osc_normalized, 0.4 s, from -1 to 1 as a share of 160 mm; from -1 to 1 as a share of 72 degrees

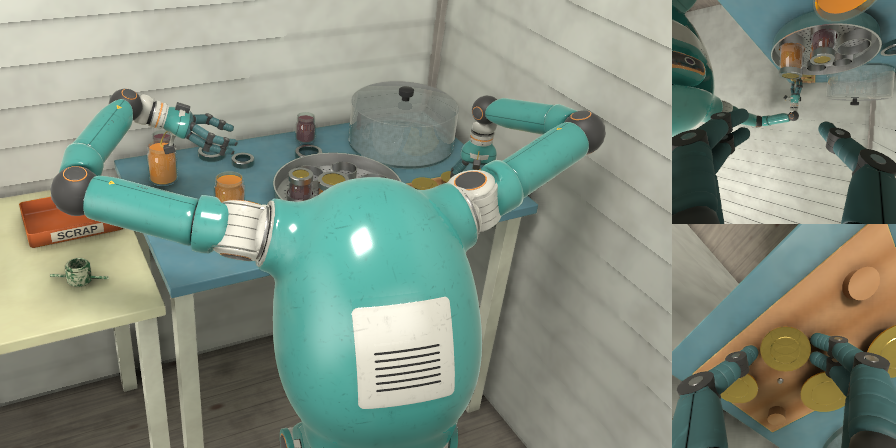R 477 -432 30, 0 0 -100, 43 90 0, 57, tips 0 -38 145, 12 37 147, -12 37 147. L 464 213 248, -10 -93 -35, 99 -10 -1, 77, tips 0 48 146, 12 -47 147, -12 -46 146. Base. Camera -1109 402 1058, 80 -23 -55, -25 -97 5

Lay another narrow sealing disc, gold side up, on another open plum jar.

[0.001, 0.001, 0.005, 0.000, 0.000, 0.000, 0.25, 0.000, 0.020, 0.000, 0.000, -0.026, 0.001, 0.000, -0.025, 0.001, 0.000, 0.000, 0.000, 0.000, 0.000, 0.000, -0.22, 0.000, 0.000, 0.000, 0.000, 0.000, 0.000, 0.000, 0.000, 0.000, 0.000, 0.000, 0.000]
